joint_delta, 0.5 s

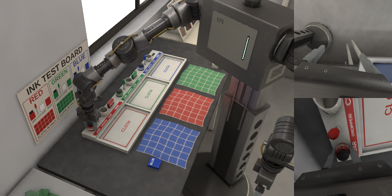R joints 67 16 -105 22 -62 10 71, 622 -359 44, 0 0 -100, -51 86 0, 39. L joints 101 67 -126 135 -68 -15 -97, 328 401 222, 0 0 -100, 94 33 0, 110. Torso joints 877. Base. Camera 955 609 1075, -44 -62 -65, -82 57 0

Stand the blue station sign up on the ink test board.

R500496495493501506499519 B500500500
